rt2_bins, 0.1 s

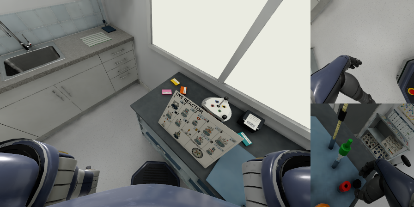R -245 -676 844, 0 0 -100, -42 -91 0, 37, tips 15 21 124, 24 72 125, 7 74 125, -10 40 66, -21 39 59. L 28 467 595, -38 -44 -81, -38 -73 57, 96, tips 15 12 123, 21 -106 124, 4 -106 125, -13 -107 122, -28 -104 102. Base. Camera 101 2 1571, 57 2 -82, 4 -100 0

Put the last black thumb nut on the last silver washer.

0 129 128 128 128 128 128 156 128 128 128 128 128 128 128 128 128 128 128 128 128 128 128 128 128 128 128 128 128 0 128 128 128 128 128 128 128 128 128 128 128 128 128 128 128 128 128 128
